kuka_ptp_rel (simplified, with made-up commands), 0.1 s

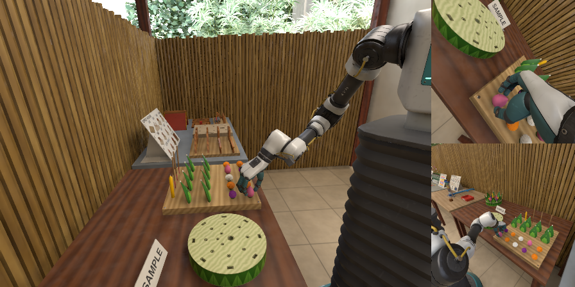R joints -30 34 113 2 -50 31, 306 -409 34, -2 -17 -98, 99 -16 0, 32, tips 15 23 124, 24 70 125, 6 71 125, -10 40 66, -22 39 60. Torso joints 447. Base. Camera 788 150 493, -48 -81 -33, -85 52 -4

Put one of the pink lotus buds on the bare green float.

GRIP(25.7)
SET_thumb({thumb_x 0.1, thumb_y 2.2, thumb_z 0.0})
SET_index({index_x 0.0, index_y -3.5, index_z 0.0})
SET_middle({middle_x 0.0, middle_y -2.8, middle_z 0.0})
